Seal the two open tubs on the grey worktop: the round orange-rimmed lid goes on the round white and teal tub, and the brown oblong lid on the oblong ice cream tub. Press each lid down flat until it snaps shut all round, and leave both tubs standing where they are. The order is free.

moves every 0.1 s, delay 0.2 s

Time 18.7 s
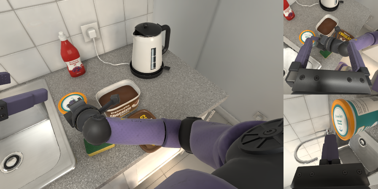C550 R442595323438542566531591472000e528584290 L453542291535550579591502459068e410557224

R493503509487497487500
R493503509487497488500
R494503508487497488500
R494502508488497487500
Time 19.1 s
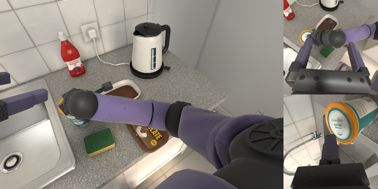C550 R439597327446565553549576457000e521577297 L453542291535550579591502459068e410557224

R495503507488497488500
R496504505488497488500
R498505502489498490500
R501505500491498492500
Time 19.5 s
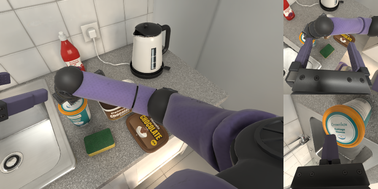C550 R436599331458583537564556447000e511569300 L453542291535550579591502459068e410557224

R502507499
R502508499499500499500
R502508499
R502507499
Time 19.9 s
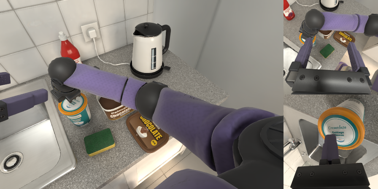C550 R435602331466590527570544444000e505565300 L453542291535550579591502459068e410557224

hold
hold
hold
R502504499
R502507499
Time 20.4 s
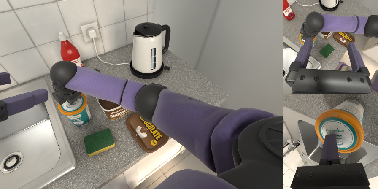C550 R435604331466590527570544444000e505566300 L453542291535550579591502459068e410557224

R502509499
R502510499
R502511499
R502511499
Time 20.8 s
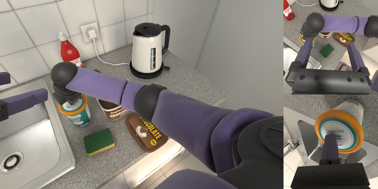C550 R434605332465589528570545444000e504566300 L453542291535550579591502459068e409557225

hold
R502510499
R502505499
R502499499
R502499499
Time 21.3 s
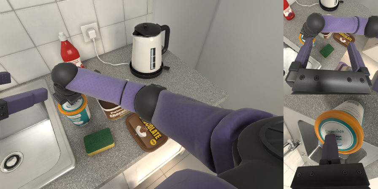C550 R434605332465589528570545444000e504566301 L453542292535550579591502459068e409557225

R502500499
hold
hold
R503492499500501500530
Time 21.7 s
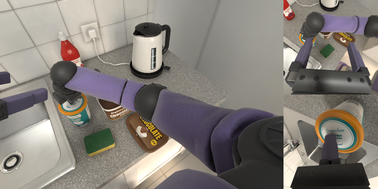C550 R435604332466590527570544444000e505566300 L453542291535550579591502459068e410557224

R505485499500503500500
R515487498500506500500
R526494496500510500500
R537503496500514500500
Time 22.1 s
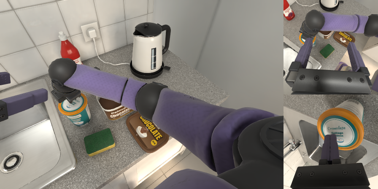C550 R436601331466590528569544442006e505565300 L453542291535550579591502459068e410557224

R545511495499517500500
R549516495499518499500
R550517495500518499500
R550517495500518499500
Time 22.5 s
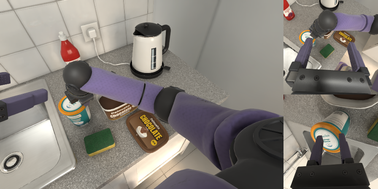C550 R450602330472590534556544430030e517571301 L453542291535550579591502459068e410557224

R550518494499519500500e537507494
R549518494499519500500e536505492
R548517494500517499500
R545517494500515499500
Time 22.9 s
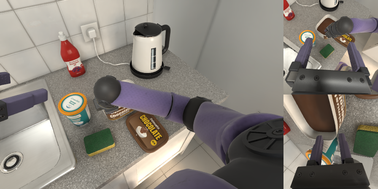C550 R471610328482590539535543417030e534576299 L453542291535550579591502459068e410557224

R540518495500513499500
R534518496500511499500
R529517496499509499500
R524515496499507500500
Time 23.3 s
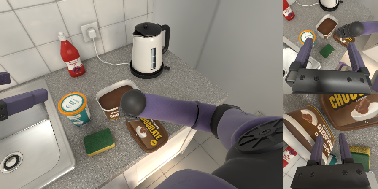C550 R490617326492590542516543411030e548577294 L453542291535550579591502459068e409557224

R519511497500505500500
R511506497
R503501498500501500500
hold
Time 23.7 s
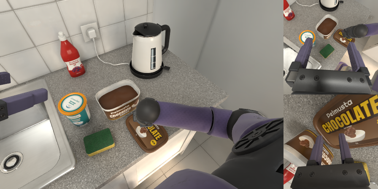C550 R500624325497591542506542409030e556576291 L453542291535550579591502459068e409557224

R500499499
hold
hold
R500499498
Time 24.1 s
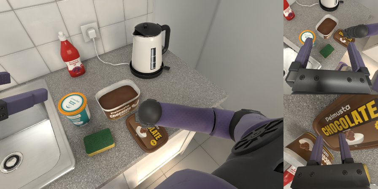C550 R501625325497591542505542409030e556576290 L453542291535550579591502459068e409557224

hold
R500499498
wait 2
R500506499
R500511499501500499500
R500511499
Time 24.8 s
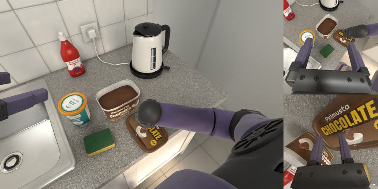C550 R501625325497591542505542409030e556576290 L453542291535550579591502459068e409557224

R502508500
R509503503
R516502507
R520502509
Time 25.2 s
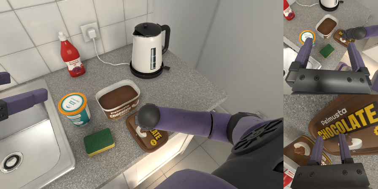C550 R501629325498591542505543410029e555577290 L453542291535550579591502459068e410557224

R522502510
R522502510
R521502510
R521502510
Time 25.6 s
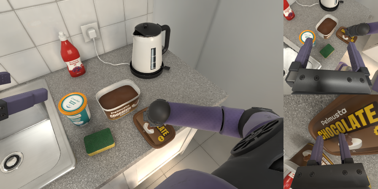C550 R509629329498591542505542410029e561573290 L453542291535550579591502459068e410557224

R521502509
R522502509
R522502510
R521502509
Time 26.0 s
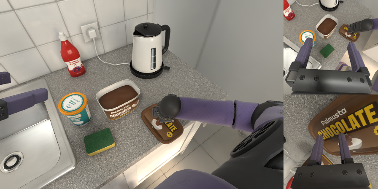C550 R517629333498591542505542410029e566568291 L453542291535550579591502459068e410557225

R520501509
R513498506
R506494501
R500490494507502499500
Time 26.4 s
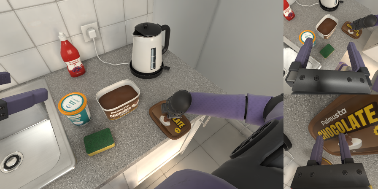C550 R525629337498591542505542409030e570563291 L453542291535550579591502459068e409557224

R498488488514504498500
R498490483517505498500
R499494480517505498500
R499497477517504497500
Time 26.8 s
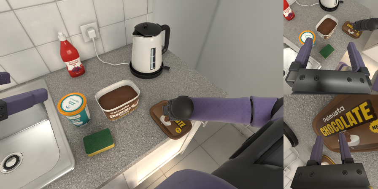C550 R525625334501584554503554416030e572561289 L453542291535550579591502459068e409557224

R499498476517504497500
R499498476517505498500
R499498475517505498500
R499497475517505498500
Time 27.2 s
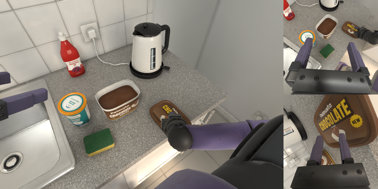C550 R525624325509568573499573432030e572568282 L453542291535550579591502459068e409557224

R499497475517505498500
R499498475516504497500
R500499475516504497500
R500502479517505498500
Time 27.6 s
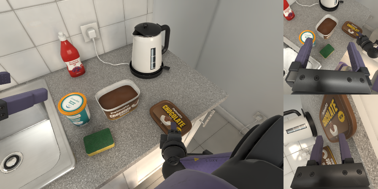C550 R524623314516547587497588452030e569577272 L453542291535550579591502459068e409557224

R500505484517505498500
R501510491517504498500
R501515496517504498500
R502518499516505498500e470516487
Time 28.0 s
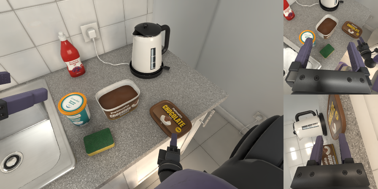C550 R525625306524524594498597476030e562584263 L453542291535550579591502459068e409557225

R502518500514505498500
R502512500508503498500
hold
R502500499500500500500
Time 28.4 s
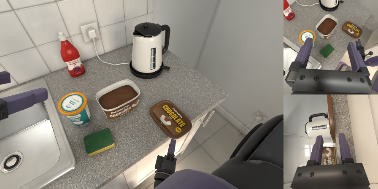C550 R525632306530500595500600500030e550591258 L453542291535550579591502459068e409557225

hold
hold
hold
hold
R501500500
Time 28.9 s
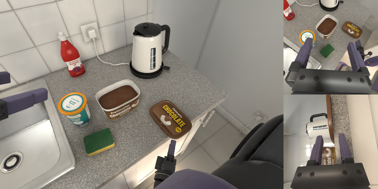C550 R525632306531500595500600500030e548591258 L453542291535550579591502459068e409557225

hold
R501500500
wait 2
R502499506500500500493
R503499513
R503499513
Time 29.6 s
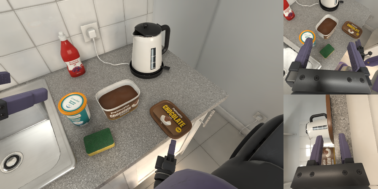C550 R525632306531500595500600500030e548591258 L453542291535550579591502459068e409557225

R503499508
hold
hold
R501500499
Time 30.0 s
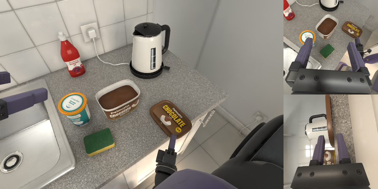C550 R526632311531500595500600500023e549591261 L453542291535550579591502459068e409557224

hold
R500499500500500500494
hold
R501500499
R501500499500500500494
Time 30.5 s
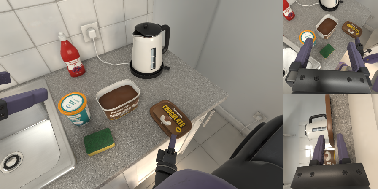C550 R526632311531500595500600500018e549591261 L453542291535550579591502459068e409557224

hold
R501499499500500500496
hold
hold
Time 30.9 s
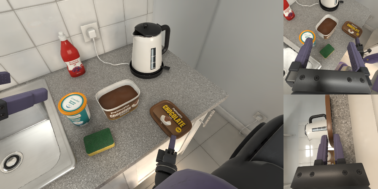C550 R526632311531500595500600500009e549591261 L453542291535550579591502459068e409557224

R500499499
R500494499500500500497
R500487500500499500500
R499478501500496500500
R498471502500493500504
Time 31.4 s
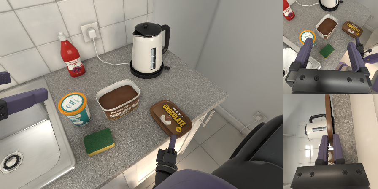C550 R526630311530500595501600500009e550591261 L453542291535550579591502459068e409557224

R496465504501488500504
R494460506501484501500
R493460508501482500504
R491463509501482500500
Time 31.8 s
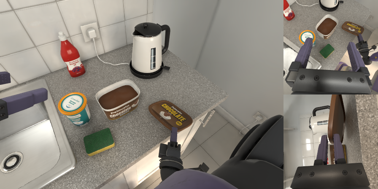C550 R525617313517501599500600499012e560586264 L453542291535550579591502459068e409557224

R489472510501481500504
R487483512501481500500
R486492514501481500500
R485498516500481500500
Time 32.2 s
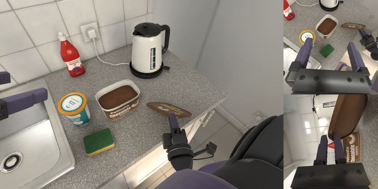C550 R520604318490501599500600499012e572574272 L453542291535550579591502459068e409557224

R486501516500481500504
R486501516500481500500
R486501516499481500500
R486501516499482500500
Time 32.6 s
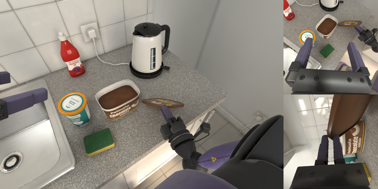C550 R514603325462500592500600501009e574567279 L453542291535550579591502459068e409557224

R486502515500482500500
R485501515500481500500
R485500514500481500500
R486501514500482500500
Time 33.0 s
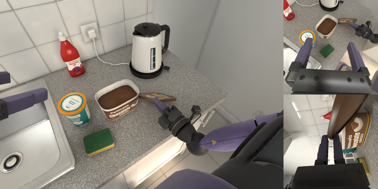C550 R507604332437500578500600500010e574563285 L453542291535550579591502459068e409557224

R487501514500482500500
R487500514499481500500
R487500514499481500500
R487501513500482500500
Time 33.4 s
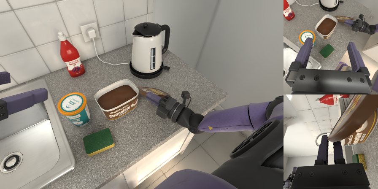C550 R501604339418499557500600500010e571562290 L453542291535550579591502459068e409557224

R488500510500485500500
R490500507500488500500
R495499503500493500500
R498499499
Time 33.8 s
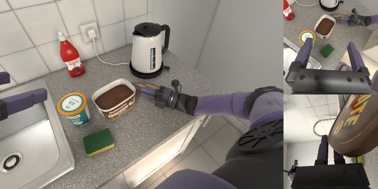C550 R496605345406500535500600500010e563564296 L453542291535550579591502459068e409557224

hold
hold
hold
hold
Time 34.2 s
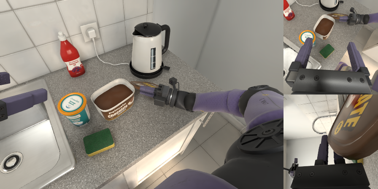C550 R495605346405500531500600500009e561565297 L453542291535550579591502459068e409557224

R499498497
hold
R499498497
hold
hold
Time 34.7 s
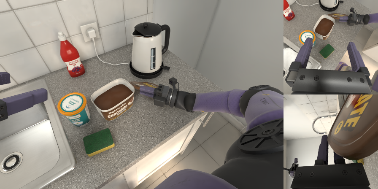C550 R495605345405500531500600500009e561564297 L453542291535550579591502459068e409557224

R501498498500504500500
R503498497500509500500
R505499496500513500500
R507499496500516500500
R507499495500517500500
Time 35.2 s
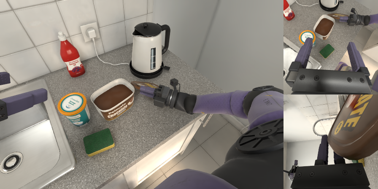C550 R496605345407500538500600500009e563564296 L453542291535550579591502459068e409557224

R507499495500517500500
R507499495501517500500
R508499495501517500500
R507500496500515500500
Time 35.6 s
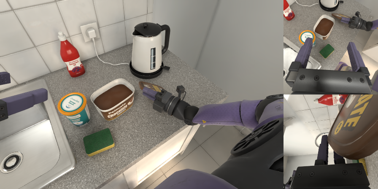C550 R499605344420500560500600499009e568565291 L453542291535550579591502459068e409557224

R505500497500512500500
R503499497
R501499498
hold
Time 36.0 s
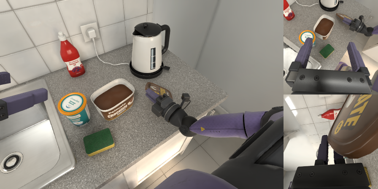C550 R502605343435500576500600500009e569568286 L453542291535550579591502459068e409557224

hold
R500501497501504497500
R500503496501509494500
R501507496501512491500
